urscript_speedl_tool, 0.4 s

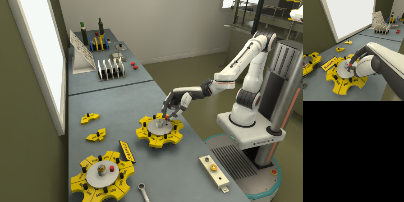R 70 576 744, -51 74 -44, -70 -6 71, 0, tips 32 57 177, 32 89 178, 8 57 91, -14 54 83, -31 53 78. Camera 700, -1 55 84, 100 3 0

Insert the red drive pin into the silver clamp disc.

speedl(in_tool([-0.004, 0.000, 0.006, 0.00, 0.00, 0.00]), a=5)
rq_move(255)
set_thumb([0.000, 0.000, 0.000])
set_index([0.000, 0.000, 0.000])
set_middle([0.000, 0.000, 0.000])
set_ring([0.000, 0.000, 0.000])
set_little([0.000, 0.000, 0.000])
